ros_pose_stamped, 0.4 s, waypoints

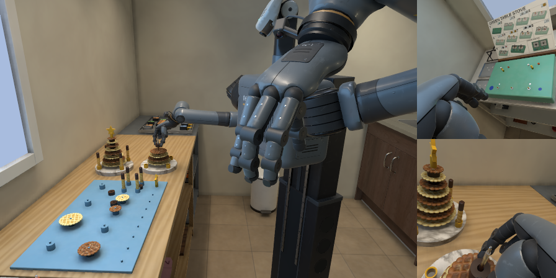R 282 -665 133, 30 16 -94, 35 -93 -4, 12, tips 17 26 123, 25 64 125, 6 45 63, -14 43 57. L 393 441 476, 0 0 -100, -94 -34 0, 96, tips 17 13 122, 29 -106 123, 6 -107 125, -18 -107 121. Base. Camera 599 706 596, -38 -87 -30, -92 40 1
right_pose: {position: {x: 0.2823, y: -0.6651, z: 0.1326}, orientation: {x: -0.970, y: -0.173, z: -0.165, w: 0.051}}
right_gripper: {position: 0.0122}
right_thumb: {thumb_x: 0.0168, thumb_y: 0.0255, thumb_z: 0.1233}
right_index: {index_x: 0.0250, index_y: 0.0636, index_z: 0.1250}
right_middle: {middle_x: 0.0056, middle_y: 0.0449, middle_z: 0.0634}
right_ring: {ring_x: -0.0136, ring_y: 0.0429, ring_z: 0.0567}
left_pose: {position: {x: 0.3933, y: 0.4409, z: 0.4760}, orientation: {x: -0.819, y: 0.574, z: 0.000, w: 0.001}}
left_gripper: {position: 0.0960}
left_thumb: {thumb_x: 0.0169, thumb_y: 0.0126, thumb_z: 0.1220}
left_index: {index_x: 0.0291, index_y: -0.1060, index_z: 0.1235}
left_middle: {middle_x: 0.0056, middle_y: -0.1069, middle_z: 0.1246}
left_ring: {ring_x: -0.0180, ring_y: -0.1070, ring_z: 0.1210}
base: {forward: 0.0000, left: 0.0000, turn_left: 0.000}

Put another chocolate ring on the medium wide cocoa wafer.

right_pose: {position: {x: 0.2822, y: -0.6653, z: 0.1122}, orientation: {x: -0.970, y: -0.173, z: -0.165, w: 0.051}}
right_gripper: {position: 0.0000}
right_thumb: {thumb_x: 0.0190, thumb_y: 0.0356, thumb_z: 0.1212}
right_index: {index_x: 0.0240, index_y: 0.0545, index_z: 0.1224}
right_middle: {middle_x: 0.0056, middle_y: 0.0450, middle_z: 0.0634}
right_ring: {ring_x: -0.0135, ring_y: 0.0430, ring_z: 0.0567}
left_pose: {position: {x: 0.3931, y: 0.4410, z: 0.4759}, orientation: {x: -0.819, y: 0.574, z: 0.000, w: 0.001}}
base: {forward: -0.0001, left: 0.0000, turn_left: 0.000}
